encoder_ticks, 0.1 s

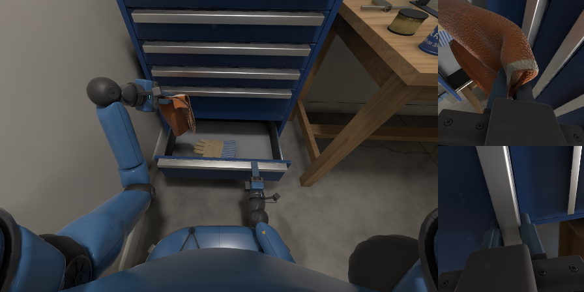R joints -21 -25 103 -116 -25 28, 476 -157 177, 100 -3 0, 0 0 100, 29. L joints 11 30 122 39 -107 86, 609 183 456, 63 -49 -60, 64 -11 76, 14. Torso joints 117. Base. Head 0 55. Camera 102 1 872, 57 0 -82, 0 -100 0
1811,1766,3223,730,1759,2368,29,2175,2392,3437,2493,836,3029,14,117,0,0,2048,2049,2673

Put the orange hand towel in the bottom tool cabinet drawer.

1782,1727,3244,729,1726,2376,0,2175,2390,3439,2493,839,3028,8,117,0,0,2048,2049,2672
